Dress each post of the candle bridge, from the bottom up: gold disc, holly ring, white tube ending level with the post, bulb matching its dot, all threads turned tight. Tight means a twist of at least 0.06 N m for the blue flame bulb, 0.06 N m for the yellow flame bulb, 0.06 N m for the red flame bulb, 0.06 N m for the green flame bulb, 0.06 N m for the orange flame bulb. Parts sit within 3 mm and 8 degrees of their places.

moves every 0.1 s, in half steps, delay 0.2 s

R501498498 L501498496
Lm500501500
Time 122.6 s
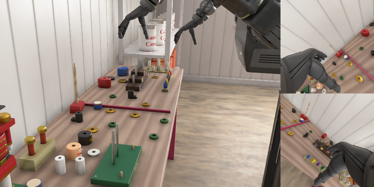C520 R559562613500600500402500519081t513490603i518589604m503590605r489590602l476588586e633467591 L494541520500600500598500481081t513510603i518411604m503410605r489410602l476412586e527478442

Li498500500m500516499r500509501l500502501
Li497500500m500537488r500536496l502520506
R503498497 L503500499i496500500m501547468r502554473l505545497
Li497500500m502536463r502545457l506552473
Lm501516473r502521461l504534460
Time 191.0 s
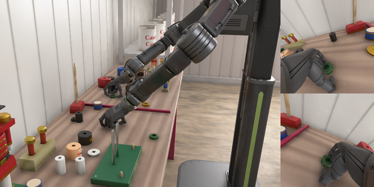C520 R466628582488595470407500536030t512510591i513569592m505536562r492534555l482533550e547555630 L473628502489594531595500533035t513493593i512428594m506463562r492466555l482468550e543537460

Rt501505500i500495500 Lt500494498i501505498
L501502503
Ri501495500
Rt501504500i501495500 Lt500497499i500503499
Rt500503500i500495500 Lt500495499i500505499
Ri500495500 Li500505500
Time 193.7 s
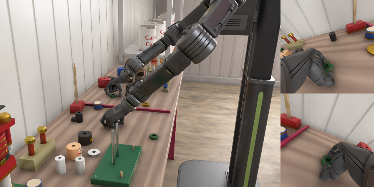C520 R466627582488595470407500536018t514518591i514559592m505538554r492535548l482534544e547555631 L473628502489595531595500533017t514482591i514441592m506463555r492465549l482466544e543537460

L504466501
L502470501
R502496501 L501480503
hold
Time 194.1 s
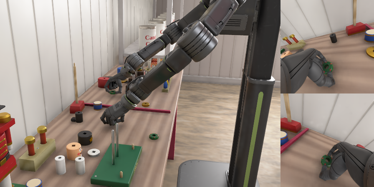C520 R466623582488595470407500536018t514518591i514559592m505538554r492536548l482534544e546553634 L473625502489595531594500533017t514482591i514441592m506463555r492465549l482466544e544535459

hold
hold
R503478505 L503494516500502500500
R505454510 L507490532
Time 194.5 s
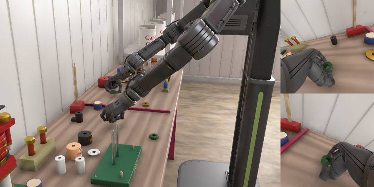C520 R466622582488595470407500536018t514518591i514559592m505538554r492536548l482534544e546553634 L473623502489595531594500533017t514482591i514441592m506463555r492465549l482466544e544534458

R513426532 L513486559500506500500
R523412552500502500500 L516482581500508500500
R535414581498504499500e522466606 L519478599500512500500e475510526
R543424600498504499500e534464614 L519476609500514500500e471512531
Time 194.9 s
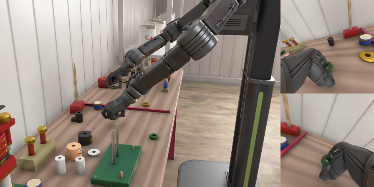C520 R467613586488595470407500537018t514518591i514559592m505538554r492535548l482534544e547551642 L474621509490595531595500530017t514482591i514441592m506463555r492465549l482466544e543535459

R549436615500504500500e545462615 L521476610500514500500e468514534
R551444622500506500500e555464610 L521476612500516500500e469518538
R552446624500506500500e560460606 L521476612500516500500e467520542
R552448624498506499500e567456599 L521476612500516500500e468520546
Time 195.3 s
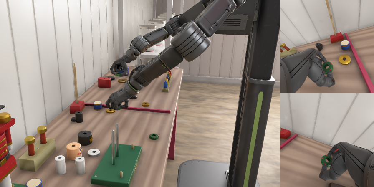C520 R474602603487594470408499539018t514518591i514559592m505538554r492535548l482534544e553545661 L477618527493595532597500523017t514482591i514441592m506463555r492465549l482466544e538537464

R552448624499506497500e571450592 L521476612500516500500e467520550
R552450624501506498500e573446585 L522476612500516500500e466520554
R552448624500508500500e577442580 L521474610500516500500
R552448624500508500500 L521476610500518500500
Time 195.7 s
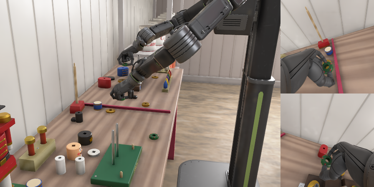C520 R482593623486594470409500542018t514518591i514559592m505538554r492535548l482534544e565538677 L480614546496595532599500514017t514482591i514441592m506463555r492465549l482466544e533540472

R553448622 L521476610501518498500
R551450622500506500500 L521476612501518498500
R551450622500506500500 L521476610502516501500e468512574
R551450622500506500500 L521476610502516501500
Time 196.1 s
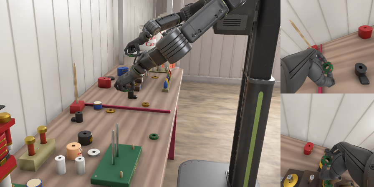C520 R489586641485594471411500546018t514518591i514559592m505538554r492535548l482534544e575530686 L483611562499595532600499505017t514482591i514441592m506463555r492465549l482466544e529542479

R551450622500506500500 L519476609502516501500
R550454619500506500500 L521476610500516500500
R548476612500506500500 L519474609500516500500e476504587
R543506600 L519474609500516500500e477500589
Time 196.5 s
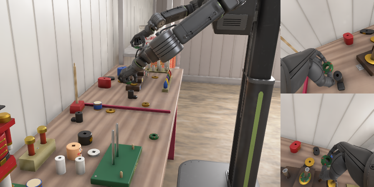C520 R497577664483594471413500549018t514518591i514559592m505538554r492535548l482534544e593517695 L486607582503595533600499495017t514482591i514441592m506463555r492465549l482466544e523545495

R533554574 L519476609500514500500e481498593
R521592545501502498500 L519478609502514501500e487500592
R510618520 L521486605503512499500e493500592
R506624506 L519494597503512499500
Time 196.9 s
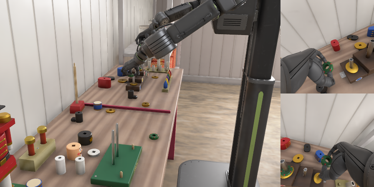C520 R503583678483594471414500551018t514518591i514559592m505538554r492536548l482534544e599514696 L489603601505595532599499487017t514482591i514441592m506463555r492465549l482466544e519545509

R504608499 L515506572
R505582497 L511516545
R503548497 L508516521
hold
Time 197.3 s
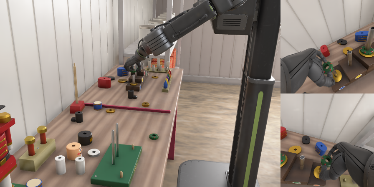C520 R503602679484594471414501551018t514518591i514559592m505538554r492536548l482534544e595522694 L491603615508594532598498481017t514482591i514441592m506463555r492465549l482466544e519546521

R501506496
hold
hold
hold
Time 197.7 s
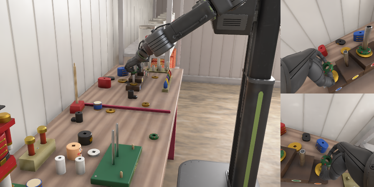C520 R504605679484594471414500551018t514518591i514559592m505538554r492536548l482534544e594524693 L492605616508594532598499481017t514482591i514441592m506463555r492465549l482466544e520547523

hold
hold
R502496494 L502498494
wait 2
R501498498
R501498498
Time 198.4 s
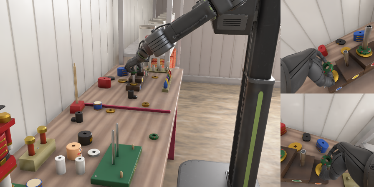C520 R503605679483594472414500551018t514518591i514559592m505538554r492536548l482534544e594524693 L492605615508594532598499481017t514482591i514441592m506463555r492465549l482466544e520547522

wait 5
R503506497 L501506498
R503512497499500502500 L501514496
R503516497 L501520496
R503516499 L501524496
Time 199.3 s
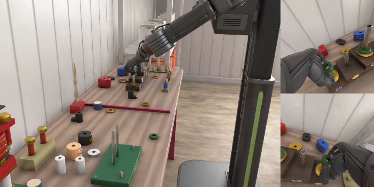C520 R504605679483594472414500551018t514518591i514559592m505538554r492536548l482534544e594525693 L492606615508594532598498481017t514482591i514441592m506463555r492465549l482466544e520547523

R503518499 L501536498
R503524499502500501500 L501550498
R501538496e484520491 L503560499e517518520
R501552496 L503558497
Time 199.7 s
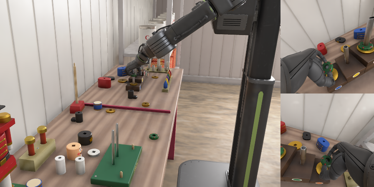C520 R504609679483594471414500551018t514518591i514559592m505538554r492536548l482534544e593527692 L492611615508594532598498481017t514482591i514441592m506463555r492465549l482466544e522549524

R501556498 L501540498499500502500
R501550498
R503532499
hold
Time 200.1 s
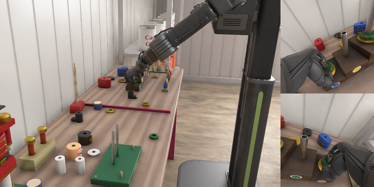C520 R503617678483594472414500551018t514518591i514559592m505538554r492536548l482534544e591532690 L492619615507594532598499481017t514482591i514441592m506463555r492465549l482466544e524552526

hold
hold
hold
R501496496t500501500i500497499 Lt499499499i500503499
Rt499500500i500499500 Lt500500499i500501500
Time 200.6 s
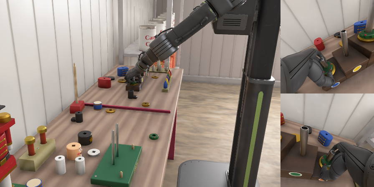C520 R504620679483594472414499551018t514518591i514559592m505538554r492535548l482534544e590533689 L492619615507595532598499481017t514482591i514441592m506463555r492465549l482466544e525552526

Rt500499500i500501500 L501496498t500501500i500499500
R501494498t500498500i500502500 L501492496t500502500i500498500
R503482499t500497500i500502500 L499474491t500503500i500498499
R503464499t500497500i500503500 L496456480t500503500i500497500
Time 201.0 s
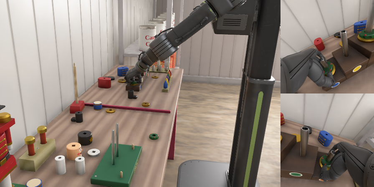C520 R504619678483594472414499551020t514517591i514561592m505538554r492536548l482534544e591533689 L492619615507595532598499481020t514483590i514439592m506463555r492465549l482466544e524552526

R505440497t499492500i499508499m500499503r500499502l500500501 L485444449500496500500t499508501i499492500m500500503r500500502l500500501
R510424495500502500500t499493501i499509500m500499506r500498503 L475444414500490500500t499507502i499491502m500500505e475474416
R522424490500510500500i499507501m500499506r500499505l500499504 L464458383500486500500i499493501m500500505r500503503l500501504e481474395
R535438484500520500500m500500505 L460476365500484500500m500500505r500502503e492478388
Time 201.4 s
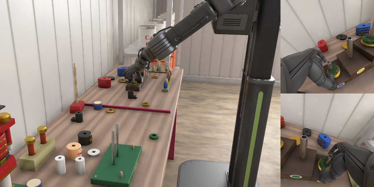C520 R504613679483594472414499551028t513511591i514566592m505537555r492535549l482534545e592530691 L490613611507595532598499482028t513489591i514434592m506463556r492465549l482466545e522550522

R546464481500528500500m500500503r500500503 L458492358500482500500r500501503l500501503e503480387
R550488481500532500500 L458498358500480500500r500500502l501501502e510480392
R548506482498532499500m500500501r500500502l500500501 L456498357500480500500r500500502l500500501e515476396
R541514484500530500500l500500501 L456498357500480500500l500500501e519474401
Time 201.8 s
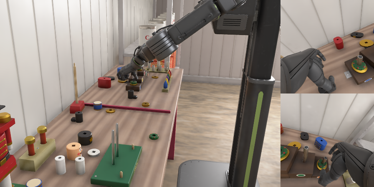C520 R509604677480594474420499560033t513508592i513571593m505536561r492534554l482533548e597524694 L484609590503594533600499492034t513492592i513429593m506463562r492467553l482467548e521546504

R541522484500530500500l500500501 L456500356500480500500e523472404
R541528484500532500500 L456500356500480500500r500499501e526472412
R542538482500536500500l501500501 L456504356499480502500e528472419
R542548482501536498500 L458512362499482502500e529474430
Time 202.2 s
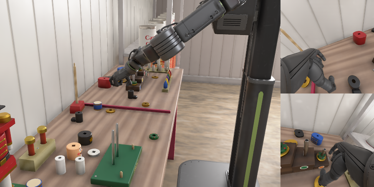C520 R517607674475594478434500575033t513508592i513571593m505536562r492534555l482533549e601525693 L475609563499594533600499505034t513492592i513429593m506463562r492467555l482467550e525541483

R535560484501532498500 L462540376499484502500
R529568488501524498500 L469568400500488500500
R519564494 L480580432500492500500
R512552495500506500500 L491574463
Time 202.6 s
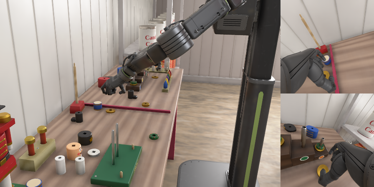C520 R522616672472594483449500586033t513508592i513571593m505536562r492534556l483533550e600532691 L469614543496594533599500514034t513492592i513429593m506463562r492466555l482467550e530539474

R507532498 L499550485
hold
hold
R501500498
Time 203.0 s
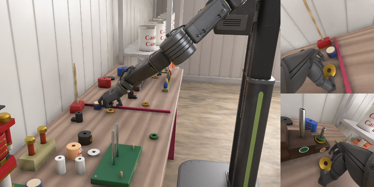C520 R524623672472594484451500587033t513508592i513571593m505536562r492534556l483533550e600536689 L468623538495594533599500515034t513492592i513429593m506463562r492466555l482467550e532542475

hold
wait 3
R502500501 L501498503
hold
hold
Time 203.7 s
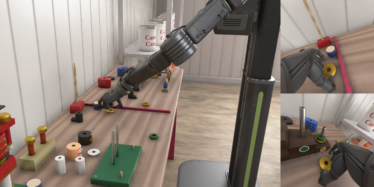C520 R524624671472594484451500587033t513508592i513571593m505536562r492534556l483533550e599537689 L468624538495594532599500516034t513492592i513429593m506463562r492466555l482467550e532543476

R502498501
hold
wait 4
R502512501 L501512496
R503524503 L501522496
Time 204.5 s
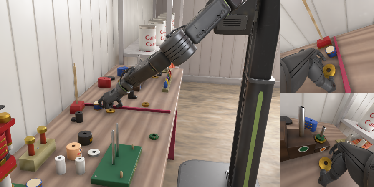C520 R524624672472595484451500587033t513508592i513571593m505536562r492534556l483533550e600537689 L468624538495594532599500516034t513492592i513429593m506463562r492466555l482467550e532543476

R504528501 L503526497498498499500
R502522501502502501500 L503522497
hold
hold
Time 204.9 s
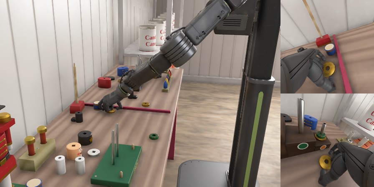C520 R524627672472595484451500587033t513508592i513571593m505536562r492534556l483533550e599538688 L468627538495595532599500516034t513492592i513429593m506463562r492466555l482467550e532545477

R502502501500500500500
hold
hold
Ri499500500
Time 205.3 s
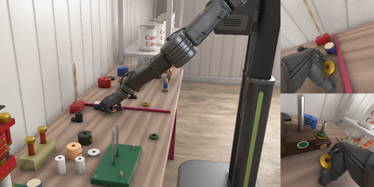C520 R524628672471595484452500588033t513508592i513571593m505536562r492534556l483533550e599539687 L468628538495595532599500517033t513492592i513429593m506463562r492466555l482467550e532546478

Rt500505498i500495498 Lt500495499i500505499
L500502500
R501500498t500505499
R501498498t500505500i500495500e493496502 Lt500498499i501504499
Ri500495500 Lt501495500i501505500
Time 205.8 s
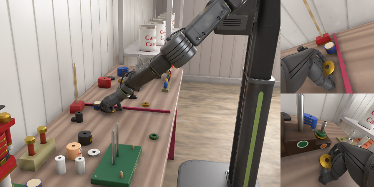C520 R524628672471595484452500588027t513512590i513567591m505536562r492534556l483533550e599540687 L468628538495595532599499517028t513488591i513433592m506463562r492466555l482467550e532546478

Rt499500500i500499500
Rt500502499i500498499m500500499r500500499l500500499 Lt500498499i500501499
Rt500504499i500497499m500500497r500500497l500500498 Lt499496499i500504499m500500498r500500498l501499498
Ri501495499 Lm500500497
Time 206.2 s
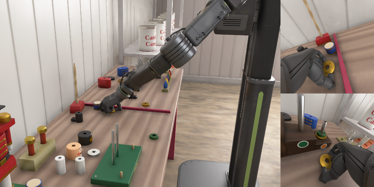C520 R524628672471595484452500588025t513513591i513565591m505536562r492534555l482533550e598539687 L468628538495595532599500517025t514486591i514435592m506463562r492466555l482467550e532546478

Rm500500497l500500498 Lt500496499r500500497
Rt501504499m500500497r500500498l500500498 Li501505499m500500497l500500498
Rr500500498 Lr500500498
Rm500500497r500500498l500500498 Lm500500497r500500498l500500498
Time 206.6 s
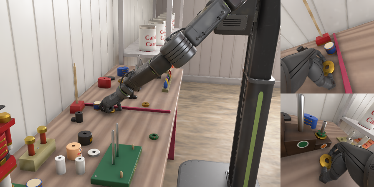C520 R524628672471595484452500588024t513514590i514564591m505536558r492534553l482533547e598539687 L468628538495595532599500517024t513486590i513436592m506463559r492466553l482466547e532546478

R501500498t500502500i500498499m500501498r500500498l500501498 L503500499
Rm500501500r499501499l500501499 Lm500500497r500500498l500500498
R503498499m500500501 L503496499
R502490501l500500501 L500490500
R502482501 L500482500r499499499l500499499
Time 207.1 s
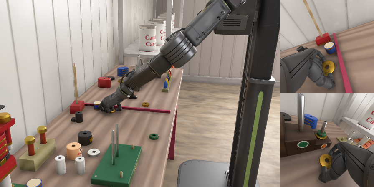C520 R524628672471595484452500588024t514514590i513565591m505537556r492534550l482534545e598539687 L468628538495595532599500517024t513486590i514436592m506463555r492466550l482466545e532546478

R500474500 L501474498e492482491
R501468498 L503468499
R501470498 L503470499
hold
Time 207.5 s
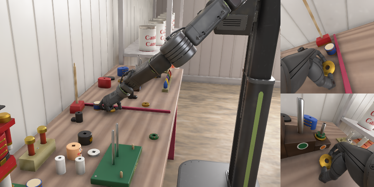C520 R524626672471595484452500588024t514514591i513564591m505537556r491535550l482534546e599537688 L468626538495595532599500517024t513486591i514436591m506463554r491465549l482466544e532544476

hold
hold
R503498499
hold
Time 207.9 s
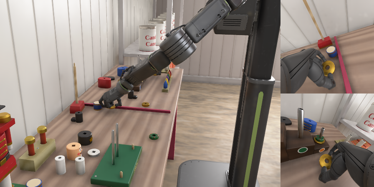C520 R524623672471595484452500588024t514514591i513564591m505537556r491535550l482534546e599536689 L468623538495595532599500517024t513486591i514436591m506463554r491465549l482466544e531542475

R503496499 L502494501
R497486497500498500500 L505480510500502500500
R489472494500494500500 L508462526500504500500
R478456491499484497500t500503499i500497500 L519450559500512500500
R470444488497474497500 L528446589501518498500e474488523
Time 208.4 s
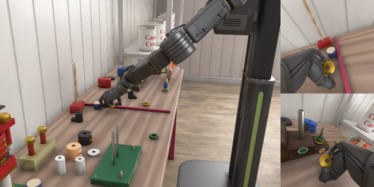C520 R523621672472595484451500587024t514514591i513564591m505537556r491535550l482534546e599535689 L468620539495595532599500516024t513486591i514436591m506463554r491465549l482466544e531541475

R464436486495466496500 L536448615501524496500e466492540
R463436486495464496500 L539452626499528496500e462494553
R463436486495462496500 L542454631499530496500e461496563
R464438486495462496500l501500499 L542456631499532496500e460496571
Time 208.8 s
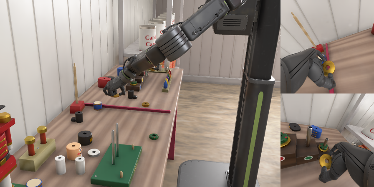C520 R518612670477595478437503578024t514514590i513564591m505537556r491535550l482534546e599529692 L473612556500595532600498504024t513486591i514436591m506463554r491465549l482466544e526540480

R465438484495460496500i500496499 L543456632499532496500e461494576
R465440484495460496500m500500499r500500499 L542456631499532496500e461492582
R463438484494460498500 L541456633499532496500e463490589
R461438483494462498500 L541458633499534496500e465486594
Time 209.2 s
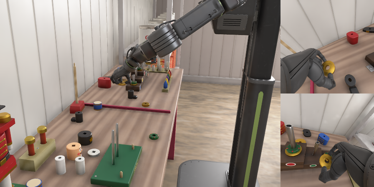C520 R512602667485595471422507562024t514514590i513564591m505537556r491535550l482534545e598523694 L479605578508595530599496487024t513486591i514436591m506463554r491465549l482466544e520539492

R461438485494464498500t500504499 L541456633499534496500e470484598
R459444483495466496500 L542456631501532496500e475482603
R462462481495472496500r500501499 L542456631501532496500e482480608
R466486483497478497500 L544458630501530496500e487478611
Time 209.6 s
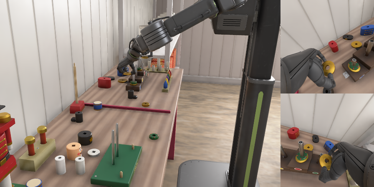C520 R506592665493594466411510545023t514514590i513564591m505537556r491535550l482534545e595520694 L486598600516595527595493468024t513486591i514436591m506463554r491465549l482466544e514537507

R477510486498486499500m500501499 L542462629499528496500
R488524492l500501499 L540468624499524496500
R496522494 L532488601501518496500
L525506571501512498500
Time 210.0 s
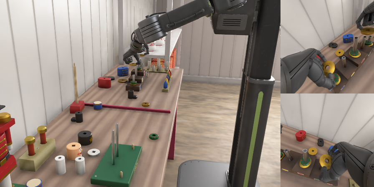C520 R501592663498593464407511535024t513514590i513564591m505538555r491535549l482534545e591521694 L492593621523594524588490453024t513486591i514436591m506463554r491465549l482466544e513534526

Rr500500499 L515512537
hold
hold
hold
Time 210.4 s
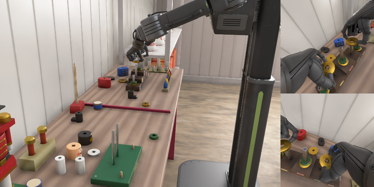C520 R501594662498593464407511535024t513514590i513564591m505538555r491535548l482535544e590522693 L495593631525594522585489449024t513486591i514436591m506463554r491465549l482466544e515534534

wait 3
L501500496
hold
Lt501496500i500504499r500499499
hold
L503498497
